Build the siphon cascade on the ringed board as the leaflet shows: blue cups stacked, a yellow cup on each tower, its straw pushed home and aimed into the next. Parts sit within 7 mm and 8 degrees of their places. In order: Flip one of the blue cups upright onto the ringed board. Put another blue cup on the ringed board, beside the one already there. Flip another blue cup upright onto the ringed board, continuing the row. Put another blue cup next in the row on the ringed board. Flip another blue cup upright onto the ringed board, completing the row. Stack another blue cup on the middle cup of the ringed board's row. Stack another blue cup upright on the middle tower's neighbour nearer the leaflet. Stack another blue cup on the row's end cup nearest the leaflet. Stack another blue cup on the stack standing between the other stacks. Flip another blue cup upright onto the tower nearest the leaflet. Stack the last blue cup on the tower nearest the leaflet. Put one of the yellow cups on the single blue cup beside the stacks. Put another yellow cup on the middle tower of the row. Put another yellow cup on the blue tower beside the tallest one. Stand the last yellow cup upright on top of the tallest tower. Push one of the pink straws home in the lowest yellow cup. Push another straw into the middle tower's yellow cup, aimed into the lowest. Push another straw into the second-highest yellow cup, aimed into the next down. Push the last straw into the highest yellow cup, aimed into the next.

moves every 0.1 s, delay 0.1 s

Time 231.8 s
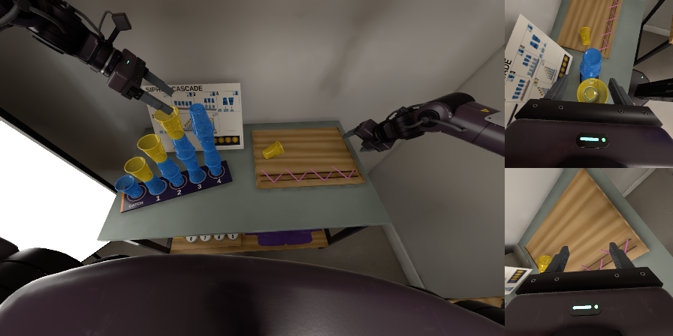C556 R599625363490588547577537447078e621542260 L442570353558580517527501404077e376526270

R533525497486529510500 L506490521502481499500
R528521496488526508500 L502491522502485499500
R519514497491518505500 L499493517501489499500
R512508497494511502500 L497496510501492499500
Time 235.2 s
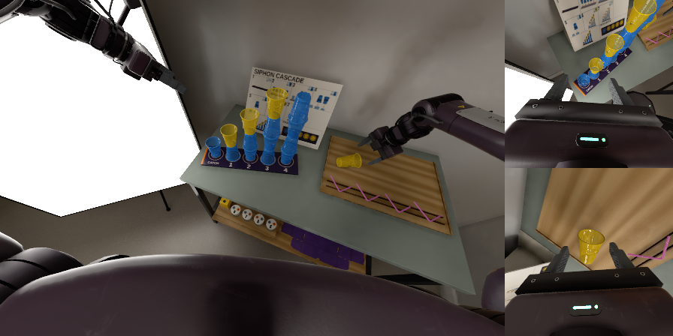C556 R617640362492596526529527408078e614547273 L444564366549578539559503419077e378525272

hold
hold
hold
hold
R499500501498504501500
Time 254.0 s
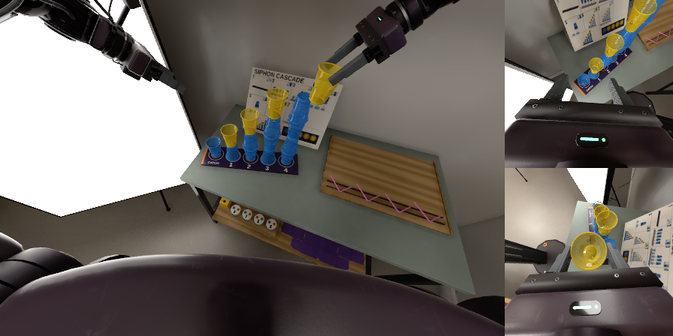C556 R544552354436576507511500599066e603511271 L444564366549578539559503419077e378525272

hold
R498501503500500499500
R494502510500500497500
R488502520
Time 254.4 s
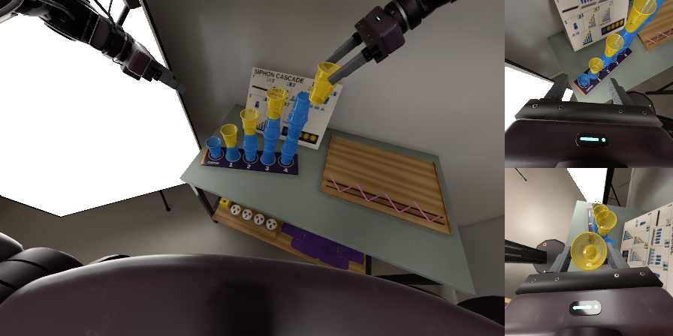C556 R543552356437577507511500599066e602511272 L444564366549578539559503419077e378525272

R484502527
R487504527499500495500
R492504522498500490500
R495504513500500491500
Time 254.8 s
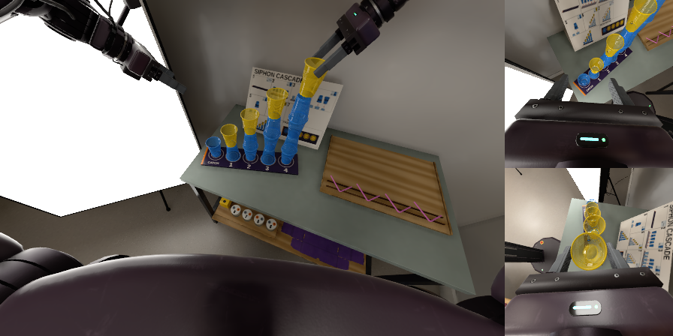C556 R537554367442581506511501599066e588508281 L444564366549578539559503419077e378525272

R498507504501500495500
R503508500
R504506499
R502504498
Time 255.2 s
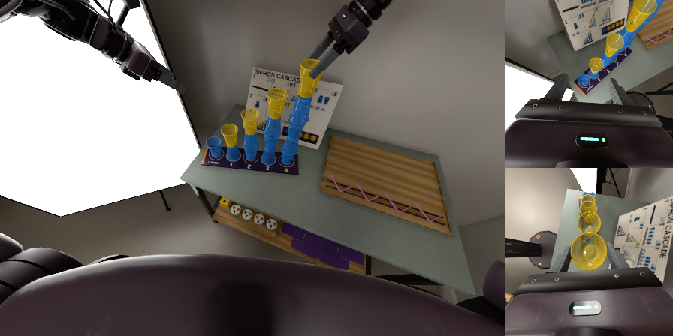C556 R537557370447585506511500599066e580506285 L444564366549578539559503419077e378525272

R500502498500500499512
hold
hold
hold
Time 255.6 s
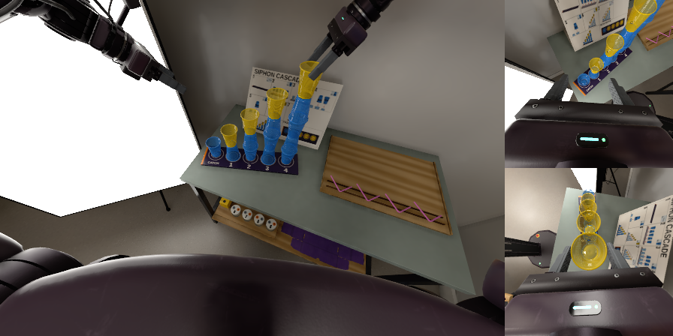C556 R537558370448585506511500599074e580506285 L444564366549578539559503419077e378525272

R501500498
hold
hold
hold
R501497498
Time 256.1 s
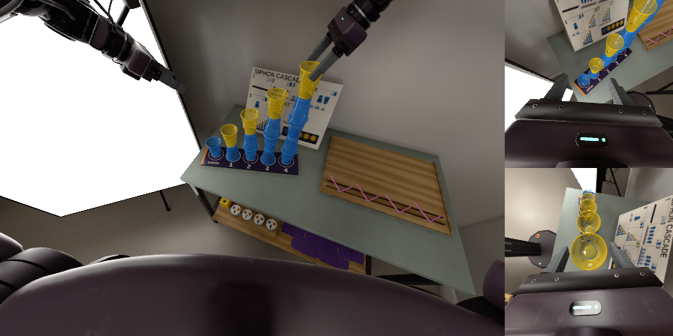C556 R537558370448585506511500599078e580507285 L444564366549578539559503419077e378525272

R501494498
R503491497499501500500
R506493497499502500500
R514511495498505499500
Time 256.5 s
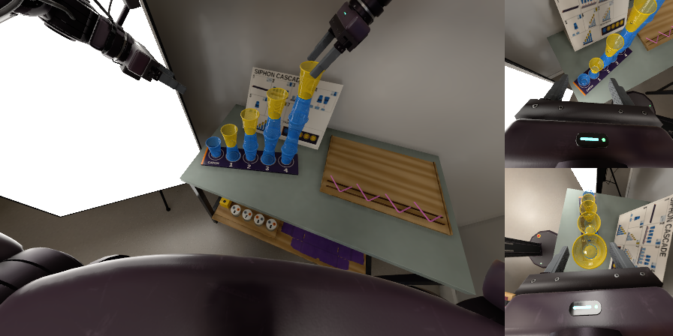C556 R537555370448585506512501599078e579505285 L444564366549578539559503419077e378525272

R523532493495508497500
R528543493494510497500
R529546493495510496500
R528546492495510496500
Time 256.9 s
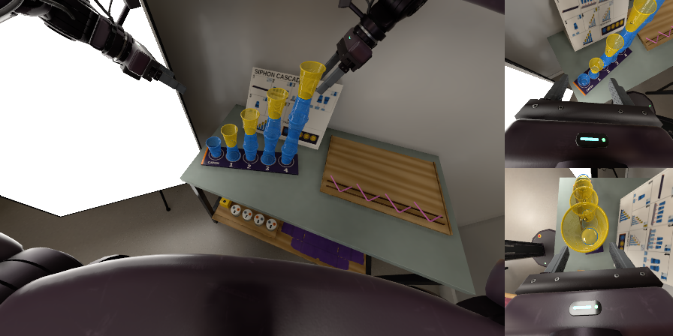C556 R547569368453588506524507597078e586509284 L444564366549578539559503419077e378525272

R526545491495510496500
R527545491495510496500
R527545492495510496500
R528545492495511496500
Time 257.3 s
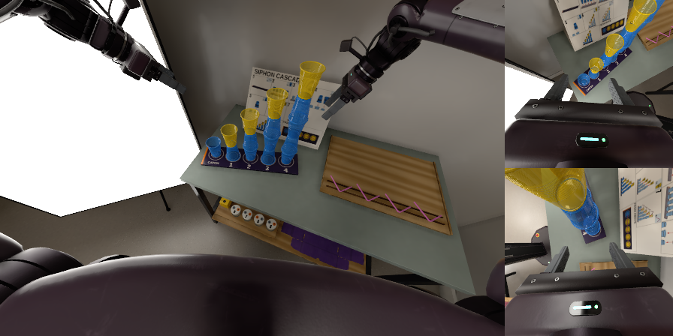C556 R559590365459591505539512591078e595518283 L444564366549578539559503419077e378525272

R529544492496512496500
R530544491496512496500
R530543490495513496500
R531542489495514495500
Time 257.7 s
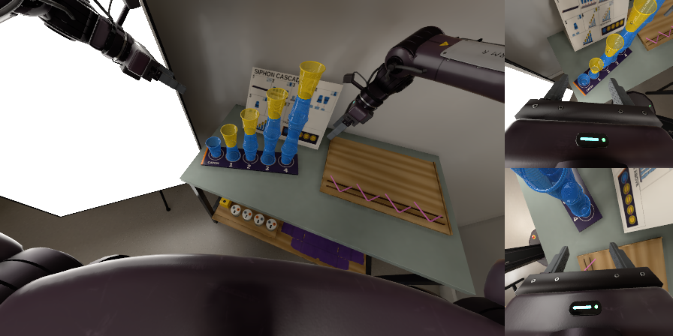C556 R571610361465594505556516581078e601526282 L444564366549578539559503419077e378525272

R533540488495515494462e509525500
R535538487495517494500
R538537485495519493500
R540532483495521493500
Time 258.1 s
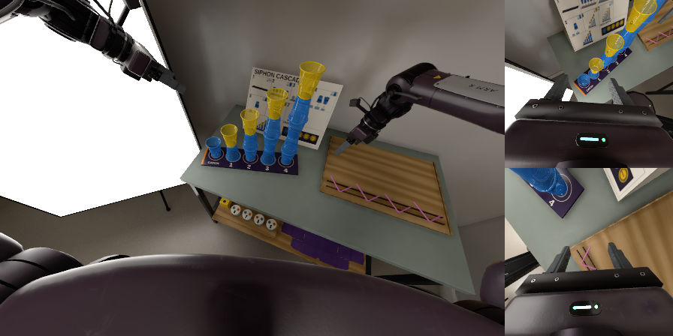C556 R586628357475597505576516563065e606536280 L444565366549578539559503419077e378525272

R542528481495523492500
R544524480496525491500
R544521479497526491500
R541518480498523492500
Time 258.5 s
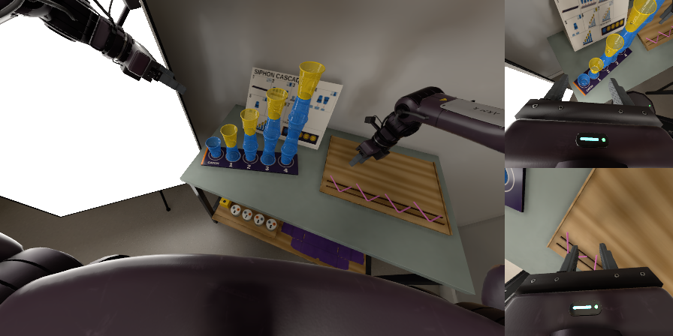C556 R605640349489599505595509531040e611542276 L444565366549578539559503419077e378525272

R536516482499519493500
R527511486499512495500e506512494
R516505491500505498500e503508496
R507502495
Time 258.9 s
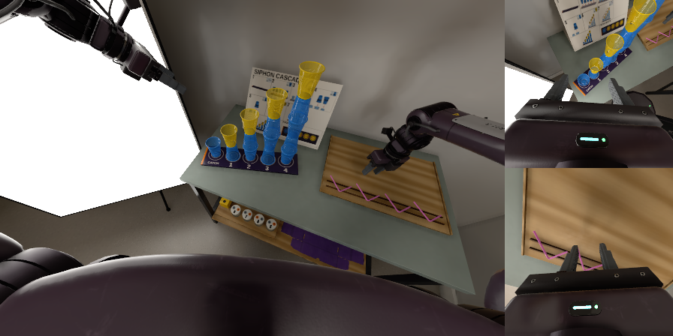C556 R619646342498600504600501507040e615546271 L444564366549578539559503419077e378525272

R501499498
hold
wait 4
R499498499
hold
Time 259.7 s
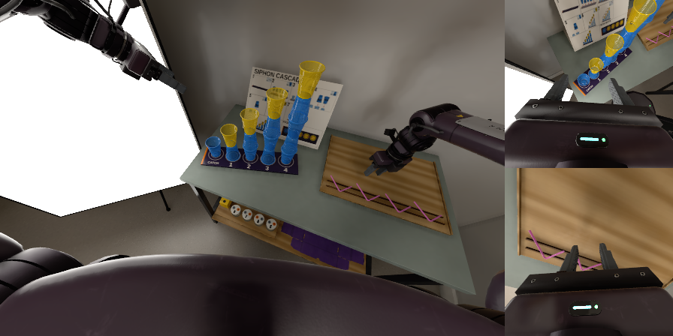C556 R620647341498600504600501507040e616546270 L444564366549578539559503419077e378525272

R499499499
hold
hold
B498504504
B491514514
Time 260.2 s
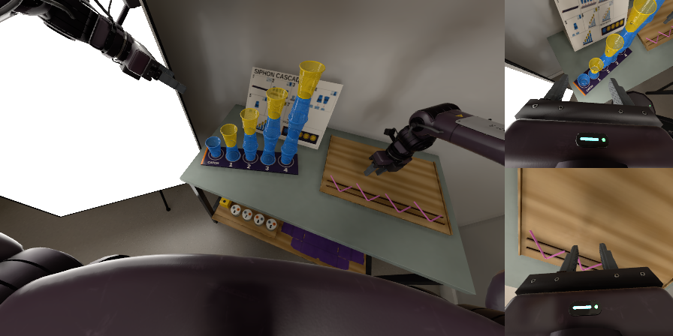C556 R620646342498600505600501507040e616546270 L444564366549578539559503419077e378525272

B482527527
B476536536
B474540539
B477536535
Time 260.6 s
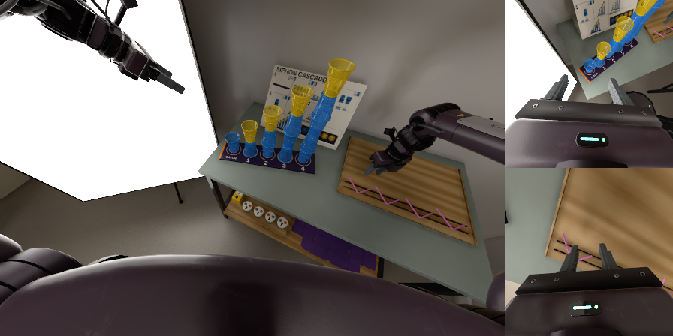C556 R619646341498600505600502507040e619546268 L443564366549578539559503419077e380525274

B484525524
B493510511
hold
hold
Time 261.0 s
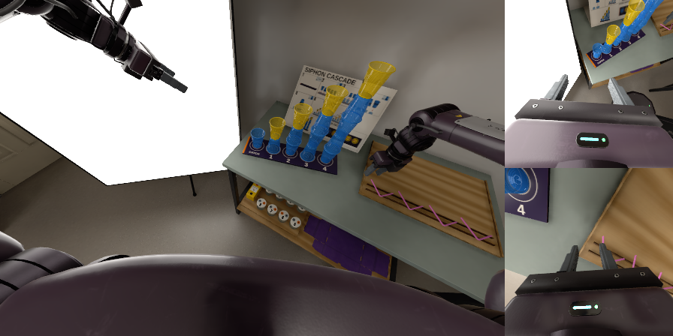C555 R622646342499600505600501507040e618546271 L446564367549578539559503419077e381525274

hold
hold
hold
hold
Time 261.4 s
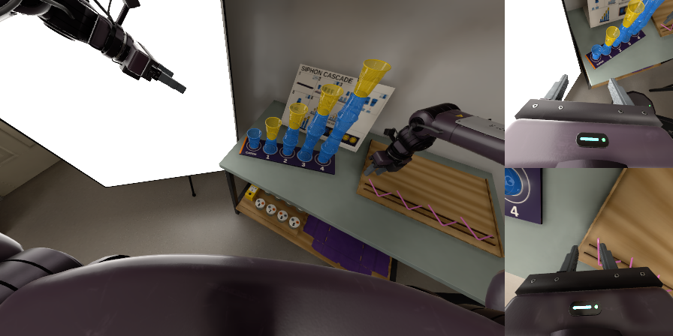C556 R620646341498600505600501507040e616546270 L444564366549578539559503419077e378525272

hold
hold
hold
R504498498
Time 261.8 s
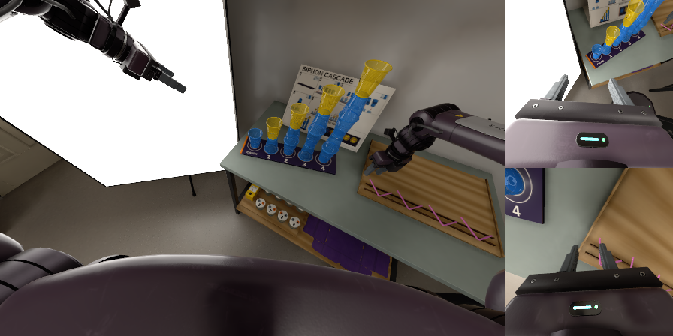C556 R620647342498600504600501507040e616546270 L444564366549578539559503419077e378525272

R509497497501501499500
R514499497
R516503497500501499500
R511507498
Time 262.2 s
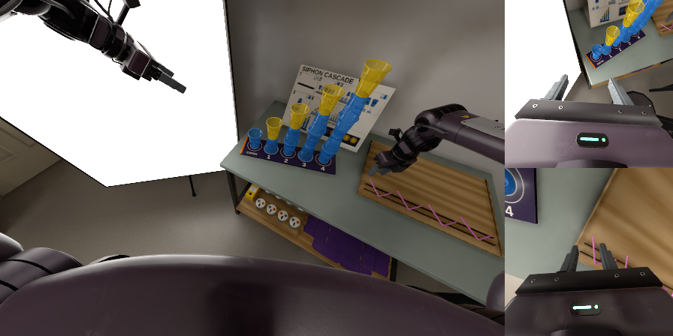C556 R625646341499600505600500506040e617546269 L444564366549578539559503419077e378525272

R503508499
R500505499
hold
hold
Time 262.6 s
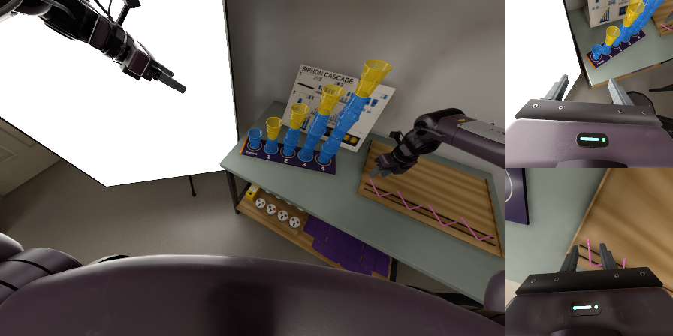C556 R627649341500600505600500505040e616548270 L444564366549578539559503419077e378525272

hold
R499504499500500500475
R499510499
R499516499
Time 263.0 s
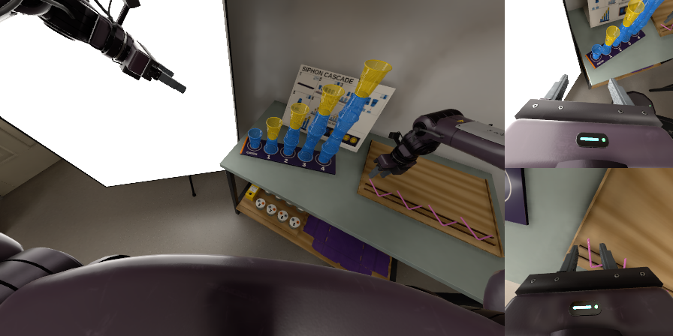C556 R627651341500600505600500505040e616548271 L444564366549578539559503419077e378525272

R498519499
R498517499501499500500
R500513499
R500508499
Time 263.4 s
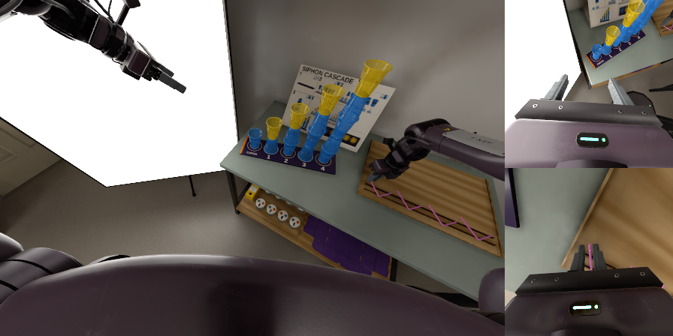C556 R626659341500600505600500506015e614552272 L444564366549578539559503419077e378525272

R499503499
R499501499
hold
hold
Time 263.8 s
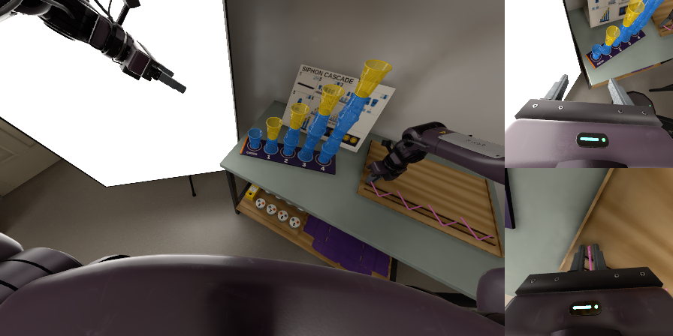C556 R626661341500600505600500506015e614553273 L444564366549578539559503419077e378525272

R500498499500500500485
hold
hold
hold
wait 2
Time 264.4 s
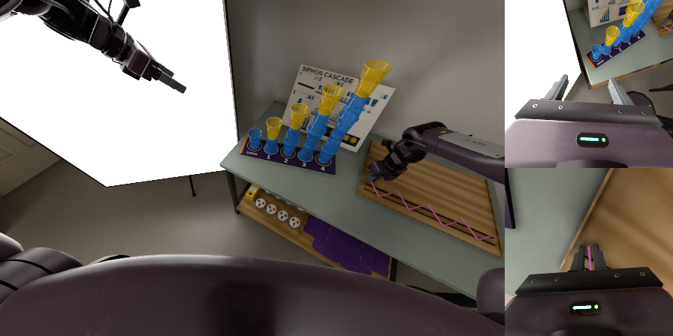C556 R627660341500600505600500506015e614553273 L444564366549578539559503419077e378525272

hold
hold
hold
hold
R499497498 L506500496501504499460
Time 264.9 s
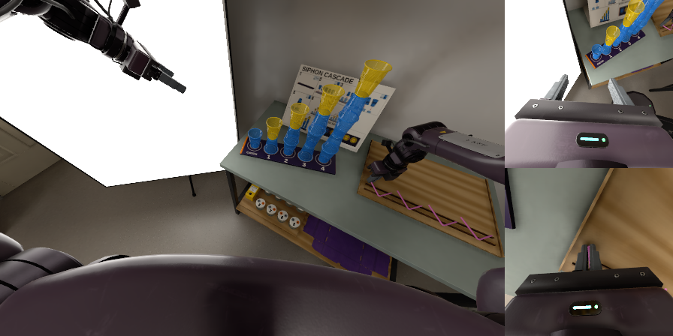C556 R627660341500600505600500506004e614553273 L444564366549578539559503419077e378525272

R499494498 L514500493501508498460
R500487499 L525502490502514497460
R497481499500501501500 L537503487503520496500
R484477496500503507500 L545505484504524494500
